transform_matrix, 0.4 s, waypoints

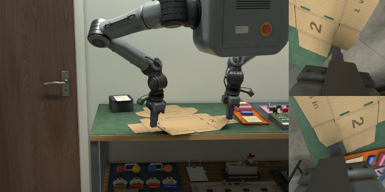R 368 -190 50, 21 -2 -98, 97 -15 21, 0. L 369 201 50, 20 2 -98, -97 -14 -20, 0. Base. Camera -1347 793 610, 93 -30 -23, -31 -95 0
right matrix: 0.153 0.966 0.206 0.368 0.988 -0.153 -0.020 -0.190 0.012 0.207 -0.978 0.050; gripper: 0.000
left matrix: 0.140 -0.969 0.202 0.369 -0.990 -0.139 0.017 0.201 0.012 -0.202 -0.979 0.050; gripper: 0.000
base: 0.000 0.000 0.000

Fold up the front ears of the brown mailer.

right matrix: 0.051 0.998 0.036 0.371 0.999 -0.052 0.007 -0.134 0.009 0.036 -0.999 0.064
left matrix: 0.030 -0.999 0.032 0.373 -0.999 -0.031 -0.011 0.145 0.012 -0.032 -0.999 0.064
